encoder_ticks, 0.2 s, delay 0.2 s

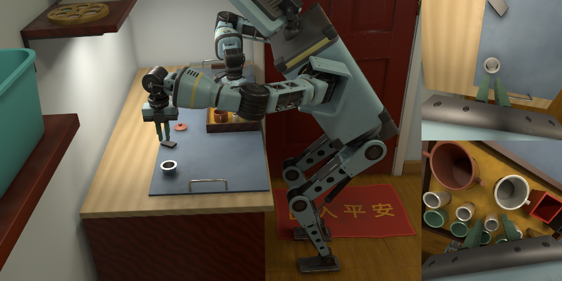R joints 138 10 -96 112 -78 82 61, 376 23 59, 0 0 -100, 64 -77 0, 42. L joints 139 47 -93 60 95 -103 -77, 616 435 156, 0 0 -100, -100 0 0, 13. Torso joints 312. Base. Camera 359 1755 931, 7 -85 -52, -100 -3 -7
3615,2164,956,3326,1161,2978,2740,42,3630,2584,993,2732,3130,873,1175,13,312,0,0,2048

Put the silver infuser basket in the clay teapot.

3651,2193,1000,3326,1214,3019,2718,42,3584,2603,997,2767,3119,916,1188,56,312,0,0,2048
